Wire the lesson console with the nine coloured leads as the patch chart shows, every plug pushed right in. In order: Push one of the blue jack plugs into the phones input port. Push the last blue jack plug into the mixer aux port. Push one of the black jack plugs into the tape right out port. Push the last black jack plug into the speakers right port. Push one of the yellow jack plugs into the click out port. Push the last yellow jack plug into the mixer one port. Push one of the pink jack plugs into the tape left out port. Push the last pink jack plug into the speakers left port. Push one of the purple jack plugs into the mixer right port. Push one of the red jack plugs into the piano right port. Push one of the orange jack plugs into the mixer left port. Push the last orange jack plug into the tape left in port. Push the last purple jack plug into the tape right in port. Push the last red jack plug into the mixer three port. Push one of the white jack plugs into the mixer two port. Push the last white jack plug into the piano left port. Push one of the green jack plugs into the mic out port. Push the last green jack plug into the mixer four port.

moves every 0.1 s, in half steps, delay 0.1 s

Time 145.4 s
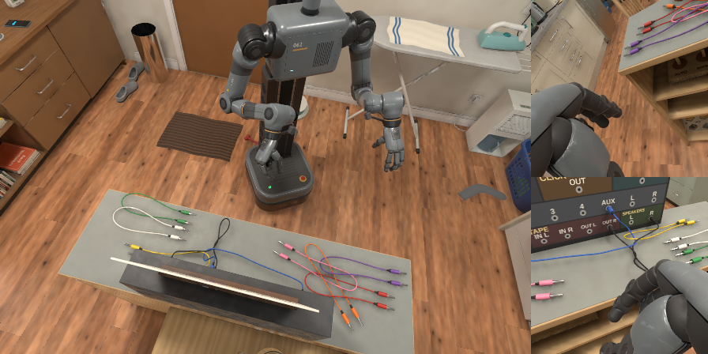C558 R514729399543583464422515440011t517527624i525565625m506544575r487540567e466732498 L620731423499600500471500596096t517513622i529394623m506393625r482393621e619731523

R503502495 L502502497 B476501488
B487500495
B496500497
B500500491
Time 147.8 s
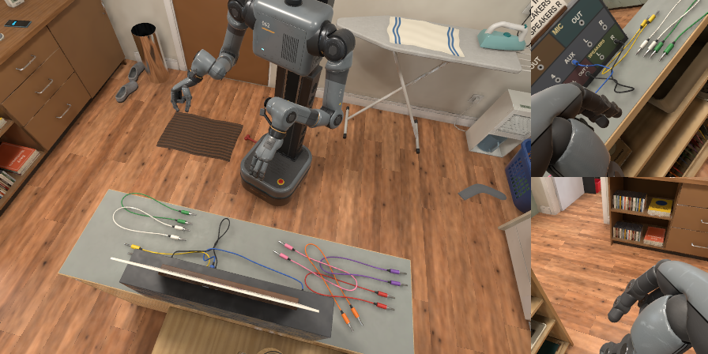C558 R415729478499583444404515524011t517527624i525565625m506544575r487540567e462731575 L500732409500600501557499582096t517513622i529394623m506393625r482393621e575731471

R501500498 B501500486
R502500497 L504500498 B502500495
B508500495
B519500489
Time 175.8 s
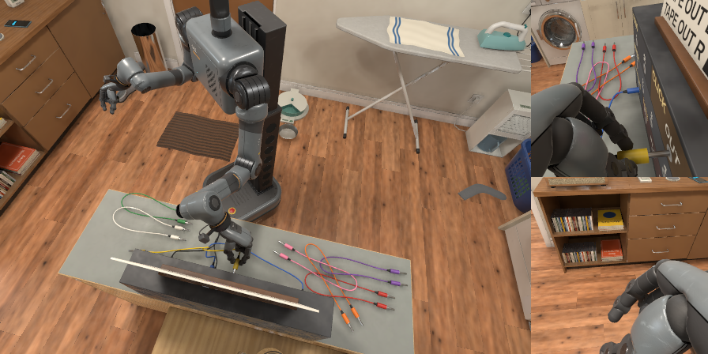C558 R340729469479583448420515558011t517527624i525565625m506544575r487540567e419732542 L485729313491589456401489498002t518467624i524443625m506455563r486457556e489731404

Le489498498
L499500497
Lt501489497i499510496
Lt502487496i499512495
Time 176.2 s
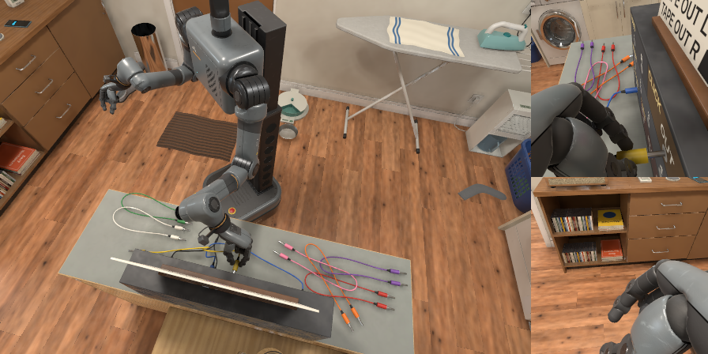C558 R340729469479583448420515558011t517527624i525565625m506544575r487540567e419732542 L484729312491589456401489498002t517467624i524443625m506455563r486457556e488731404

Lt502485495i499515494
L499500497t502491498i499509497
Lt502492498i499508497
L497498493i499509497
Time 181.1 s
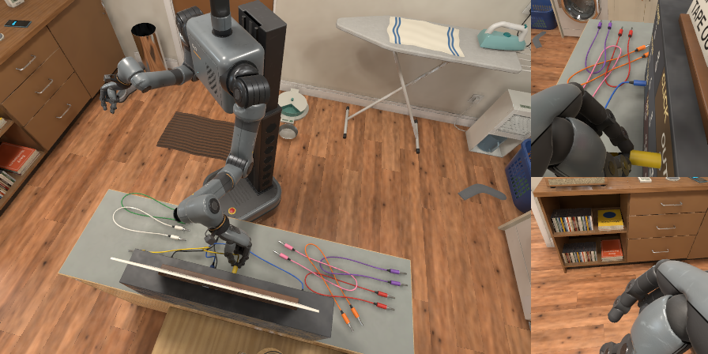C558 R340729470479583448420515558011t517527624i525565625m506544575r487540567e419732542 L484729311491583446405477481000t514461622i524445625m506455564r486457557e482731405

Lm500501504r500501504
L494504484
L494506491m500500503r500501502
L497506498t503497499r500501502
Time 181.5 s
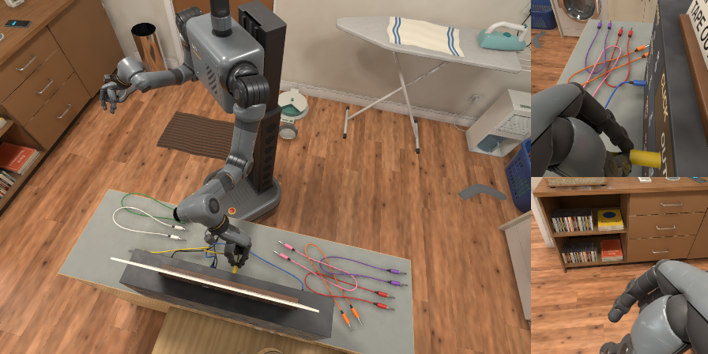C558 R340729470479583448420515558011t517527624i525565625m506544575r487540567e419732542 L483729311490583445405477481000t514461623i524444625m506456568r487459561e482731405

L498504499t503501500i500504498m500500503r500501502
L496504500t502506500i500496499m500500504r500500504
L496504500t502510501i501490500m500500505r500500505
Lt501510501i501490500m500500504
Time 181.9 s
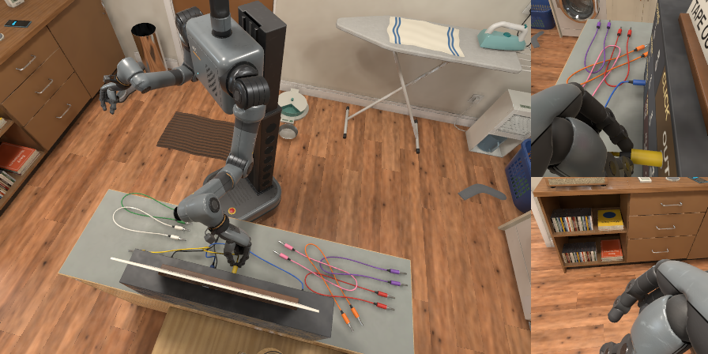C558 R340729469479583448420515558011t517527624i525565625m506544575r487540567e419732542 L483729311490583445404477482000t516465623i524442625m506456572r487459564e482731406

Li501492500
Li500497500
hold
L502500501i500501500
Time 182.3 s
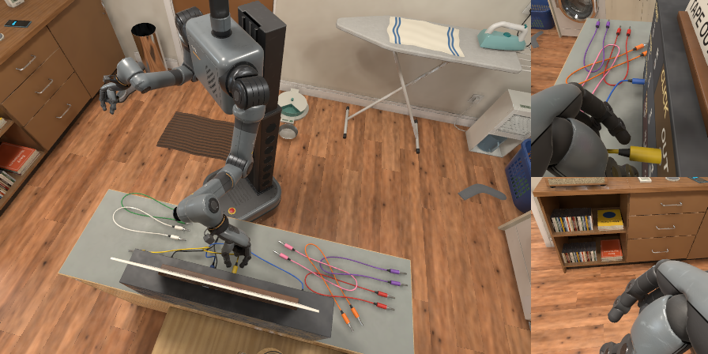C558 R340729469479583448420515558011t517527624i525565625m506544575r487540567e419732542 L483730311490583445404477482012t517473624i525433625m506456575r487459567e482731406

hold
hold
hold
L499498502
L500494507
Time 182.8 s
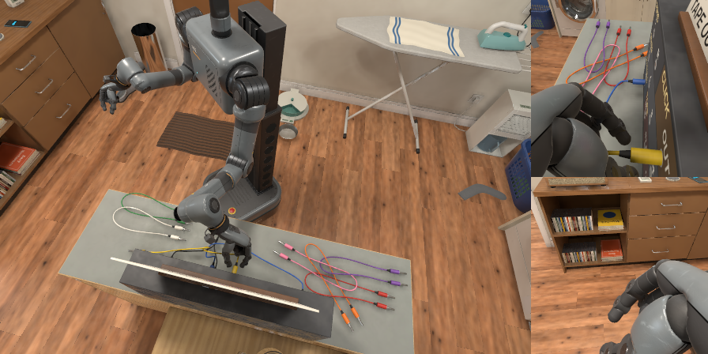C558 R340729469479583448420515558011t517527624i525565625m506544575r487540567e419732542 L483730311490583445404477482012t516473624i525434625m506456575r487459567e482731406

L503486514
L505476525e508502505
L505466537e509504508
L496468540500506500500
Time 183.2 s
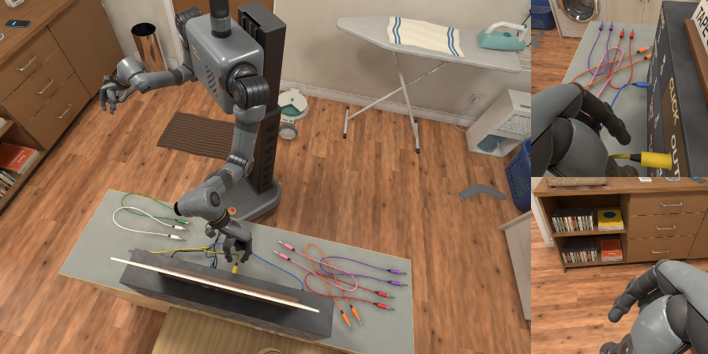C558 R340729469479583448420515558011t517527624i525565625m506544575r487540567e419732542 L484725316490583445404477482012t516473624i525434625m506456575r487459567e483732407

L482476539500514500500
L463490531498522499500e492508531
L445506526499530497500e495508537
L435520523499534497500
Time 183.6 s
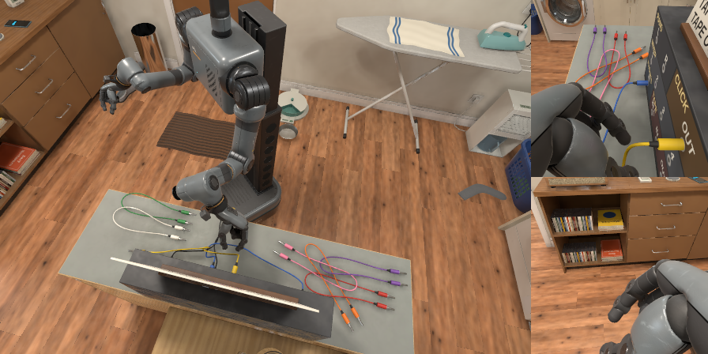C558 R340729469479583448420515558011t517527624i525565625m506544575r487540567e419732542 L476722324482583447403477498012t516473624i525434625m506456575r487459567e482733414

L433528519498536499500
L431532518498538499500
L431534518497538498500
L431534518497538498500
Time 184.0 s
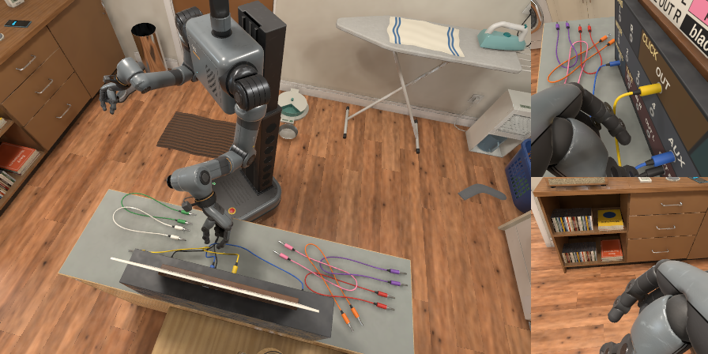C558 R340729469479583448420515558011t517527624i525565625m506544575r487540567e419732542 L461729328469582452405479525012t516473624i525434625m506456575r487459567e485735423

L430534517498536499500e534504517
L429534518498536499500e554502497
L431534518498538499500e564500482
L430536517498538499500e563496472
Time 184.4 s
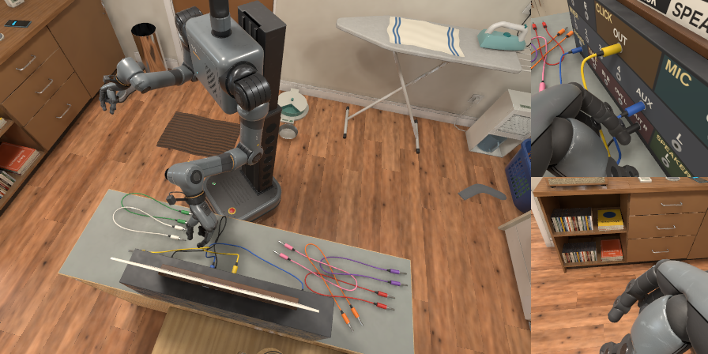C558 R340729469479583448420515558011t517527624i525565625m506544575r487540567e419732542 L445736332458582461415481550012t516473624i525434625m506456575r487459567e494735424

L430534517498538499500e560492462
L430536517498538499500e548490462
L431534515498538499500e526492474
L431534515499538497500e505496492
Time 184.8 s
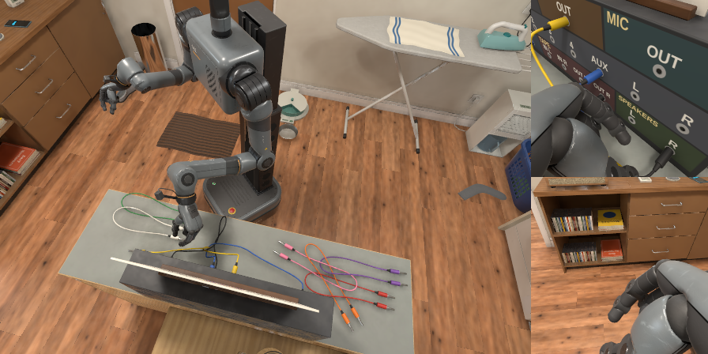C558 R340729469479583448420515558011t517527624i525565625m506544575r487540567e419732542 L430744336450582472432483571012t516473624i525434625m506456575r487459567e504734417

L431534515498538499500e492500497
L431534515498536499500e493500493
L430534517498536499500
L430532512498536499500
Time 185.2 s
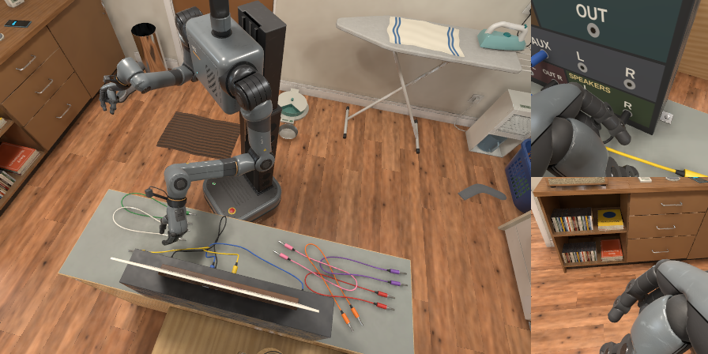C558 R340729469479583448420515558011t517527624i525565625m506544575r487540567e419732542 L415751340446583486454484587012t516473624i525434625m506456575r487459567e502734415

L434532510498534499500
L444530498498528499500
L457528482498520499500
L472526466
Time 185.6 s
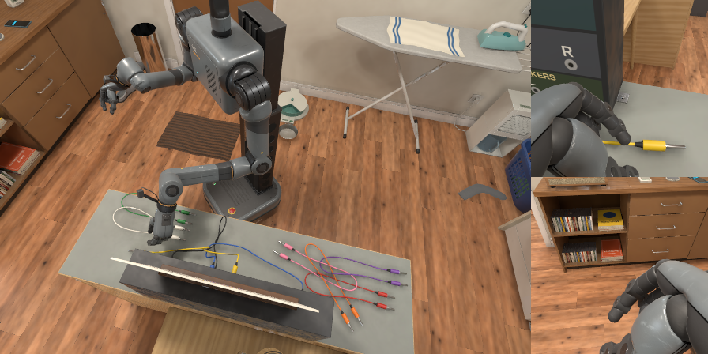C558 R340729469479583448420515558011t517527624i525565625m506544575r487540567e419732542 L403757341445583496471486595012t516473624i525434625m506456575r487459567e500733412

L484522459499504502500
L492514464e494494477
L498508477
L499504490
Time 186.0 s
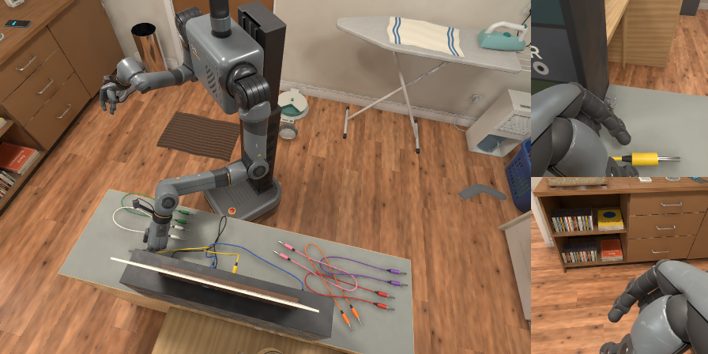C558 R340729469479583448420515558011t517527624i525565625m506544575r487540567e419732542 L400762333444583497475486596012t516473624i525434625m506456575r487459567e497732406

hold
hold
L498506499500502500500
L498516496501506498500t500497500i500502500
L492524495503508499500t501497499
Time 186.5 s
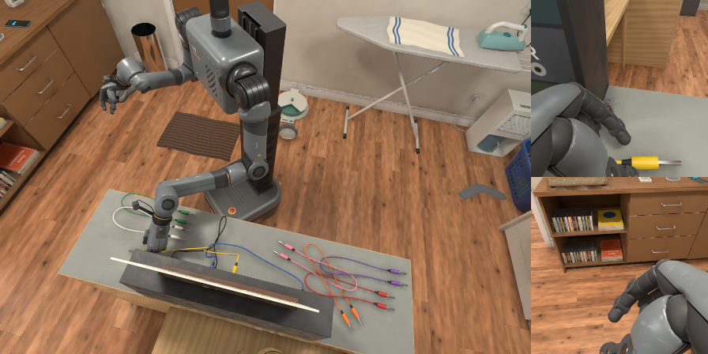C558 R340729469479583448420515558011t517527624i525565625m506544575r487540567e419732542 L400763333444583498476486596012t516473624i525434625m506456575r487459567e496731405

L487528494502508501500t501493498i500506498m500500498r500500498
L488526497t500499500i500501500m500500501r500501500
L488522500t500497500i500502500m500501500r500500499
L490518501t500495499i499505499m500500497r500500498
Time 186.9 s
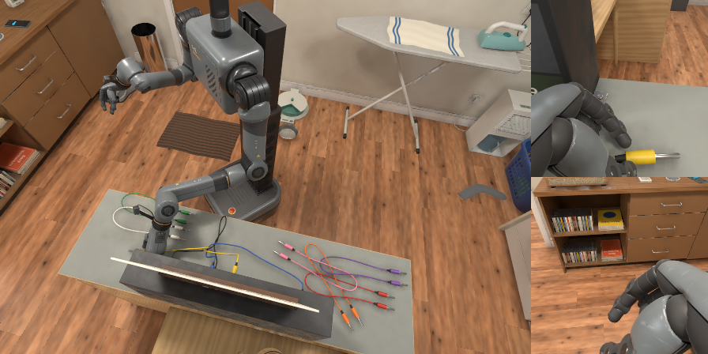C558 R340729469479583448420515558011t517527624i525565625m506544575r487540567e419732542 L398768332444583501480485597005t517468623i525439624m506456574r487460566e496731404

L493514500t500501501i500500501m500500501r500500501
L494512501i500498501m500500501
L496514500t499504501i500497501m500500502
Lt499501500i500500501
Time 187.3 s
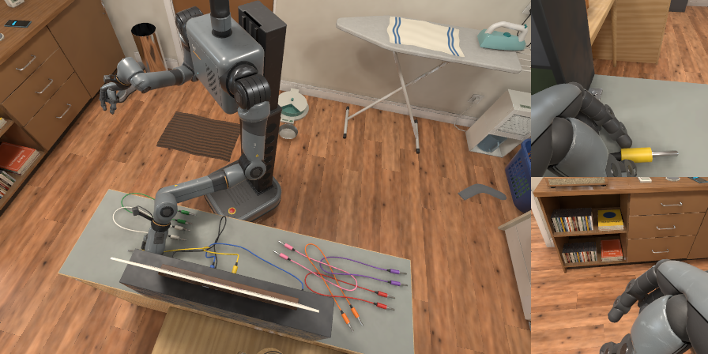C558 R340729469478583448420515558011t517527624i525565625m506544575r487540567e419732542 L396770332444583501480485597003t518468623i525439625m506456575r487460567e494731404

L497516501t500496499i500504499m500500499r500500499
Lt500491498i499507498m500500497r500500497
Lt500489497i499508497
Li499508497m500500497r500500497
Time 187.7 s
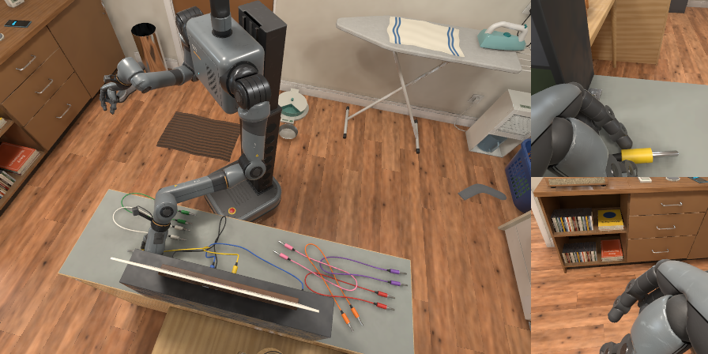C558 R340729470479583448420515558011t517527624i525565625m506544575r487540567e419732542 L396770332443582501480485597002t518467623i525441624m506456573r487460565e494731404

Lm500500497r500500497
Lm500500497r500500497
hold
Lm500500497r500500497
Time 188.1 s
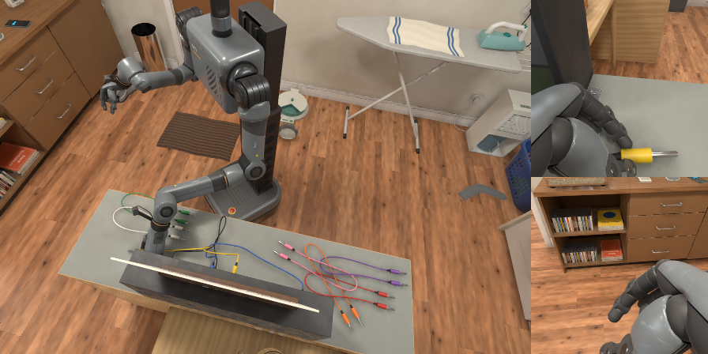C558 R340729470478583448420515558011t517527624i525565625m506544575r487540567e419732542 L396770332443582501480485597001t518467623i525442624m506456569r487460561e494731404

L498514499t500489497i499510496m500500497
L498510499t501484495i499515494m500500497r500499497
L498506499m500500497
Lt502484495m500499498
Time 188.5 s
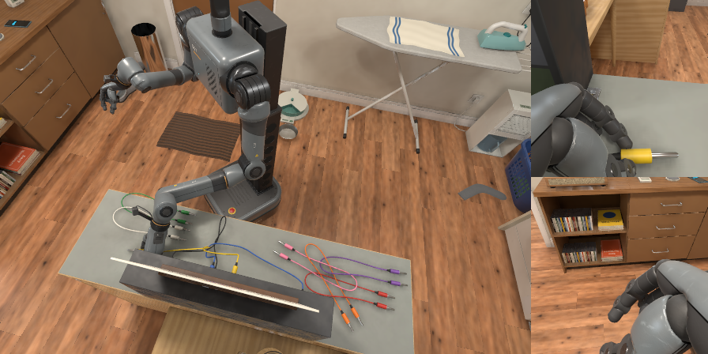C558 R340729470479583448420515558011t517527624i525565625m506544575r487540567e419732542 L395770332444583501480485597000t517466623i524442624m506456565r487459558e493731404

Lt502483495i499515494m500499498r500499499
hold
hold
L501506498t503485495i499514494r500499499
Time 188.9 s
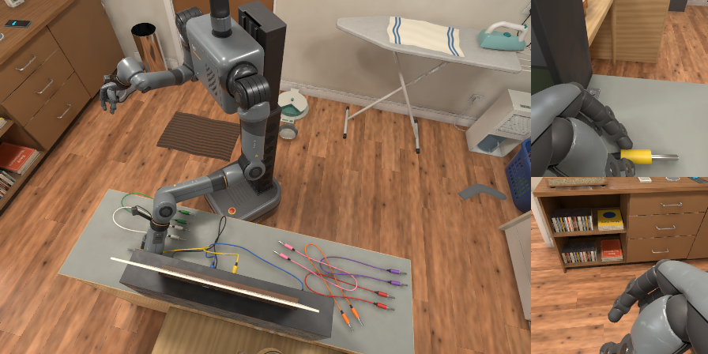C558 R340729470478583448420515558011t517527624i525565625m506544575r487540567e419732542 L395770332444583501480485597000t516466623i524442624m506455563r487458557e493731404

L501504498t503486495i499513495
Li499512495
L501502498t503487496
Li499511496
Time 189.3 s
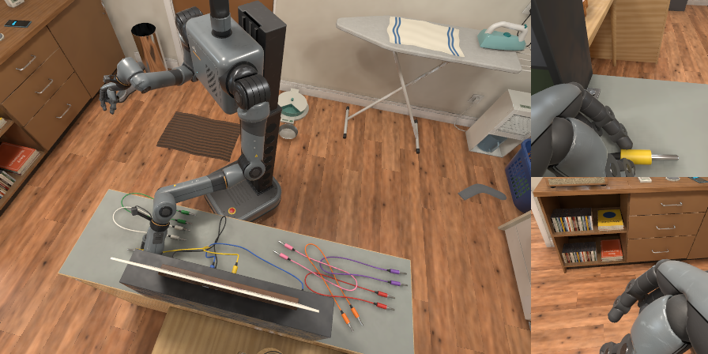C558 R340729469479583448420515558011t517527624i525565625m506544575r487540567e419732542 L395770332444583501480485597001t516466623i524442624m506455563r486457556e493731404

L502500501t503488496
L503496502t503489497i499509497
L505490503t502491497i499508497
L508474505t502495499i499505498
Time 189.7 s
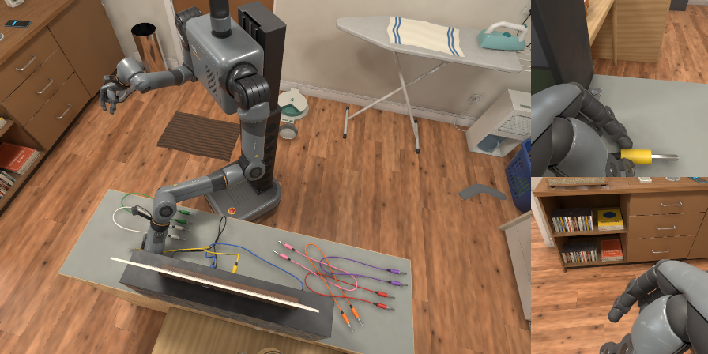C558 R340729469479583448420515558011t517527624i525565625m506544575r487540567e419732542 L396769332444583501480485597001t516466623i525442624m506455563r486457556e494731405

L512460508t503496499i500504498m500500501r500500501e515498495
L512454510t501495499i500505499
L512456510m500500502r500501502
L508464505
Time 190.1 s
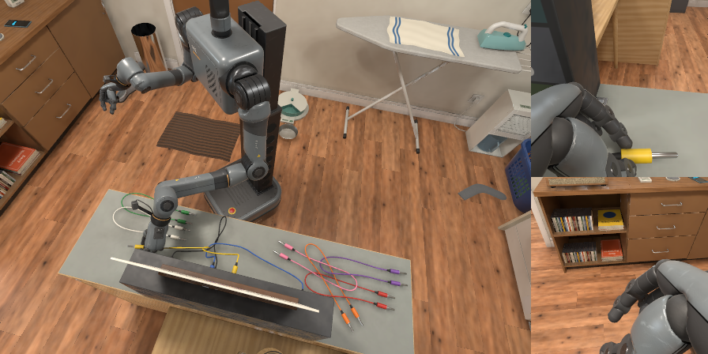C558 R340729469479583448420515558011t517527624i525565625m506544575r487540567e419732542 L398761334444583501480485597002t517466623i525441625m506455564r486457557e496731404

L505478503
L502490501
L502498501
hold
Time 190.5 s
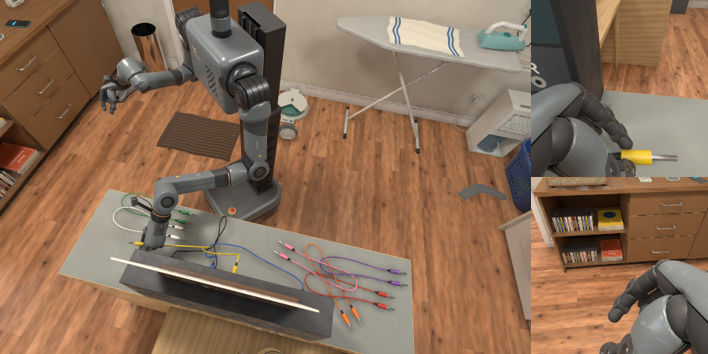C558 R340729469479583448420515558011t517527624i525565625m506544575r487540567e419732542 L399757335444583501480485597002t516466623i525441625m506455565r487458558e497731404

hold
L507496507500498500500t501492498i499507497
L517490514500494500500t501491498i499509497m500500499r500499499
L535482523500486500500
L550476530500480500500
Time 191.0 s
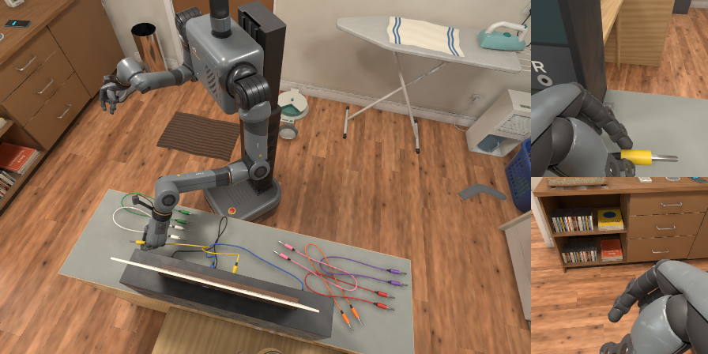C558 R340729469479583448420515558011t517527624i525565625m506544575r487540567e419732542 L402756337444583499477485596001t516466623i524442625m506455565r487458558e499732408

L562476533500476500500t502490497i499510496m500500499r500500499e532506539
L567476533500472500500t503488496i499512495e533504541
L568476534500470500500t503486496i499514495e531504544
L567476536500472500500t503484495i499515494
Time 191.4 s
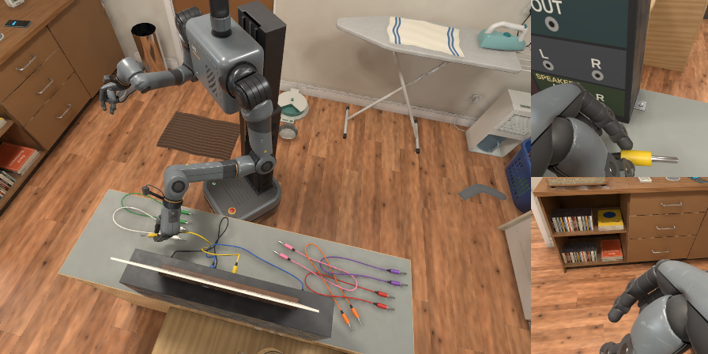C558 R340729469479583448420515558011t517527624i525565625m506544575r487540567e419732542 L415750343445583489459485590000t515466623i524443624m506455564r486457557e506733417

L568476534500472500500t503482494i498517493
L568476534500472500500t504480493i499519492e525498542
L570478528500472500500e535494527
L573480523501472498500e541490514
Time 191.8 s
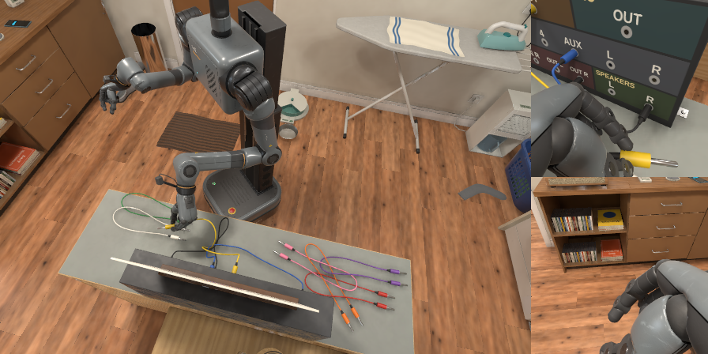C558 R340729469479583448420515558011t517527624i525565625m506544575r487540567e419732542 L430745350449583477441485580000t514465623i524444625m506455564r486457557e513733426

L573484516501472498500e537490517
L575486510500472500500e529490528
L576488504500472500500e524492532
L576488504500472500500t506482494i499516493e522492533
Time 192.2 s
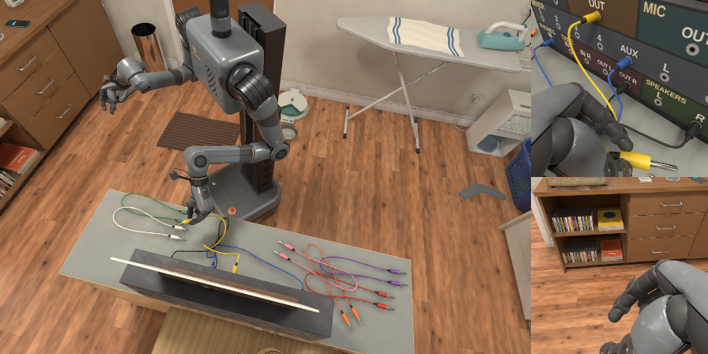C558 R340729469479583448420515558011t517527624i525565625m506544575r487540567e419732542 L446741353454583467426485566000t513465623i524444625m506455564r486457557e520731431

L577488502500472500500t506480493i499518492e526488526
L577488502500472500500t506482494i499516493e529486518
L577488502500472500500t505484495i499515494e531484515
L576488504501472498500t504490498i499509497m500500499e528484516
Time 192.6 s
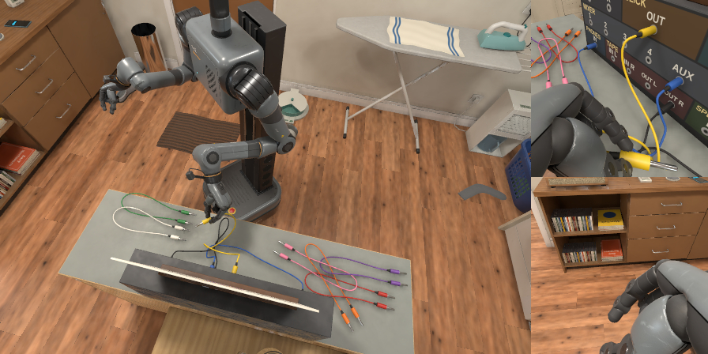C558 R340729469479583448420515558011t517527624i525565625m506544575r487540567e419732542 L461739353461583460415485551000t513465623i524444625m506455564r486457557e524729436

L574490503501472498500t504491498i499508497e520486520
L574492500500472500500e512490526
L574490493500472500500e505494522
L571486486500472500500e498498511
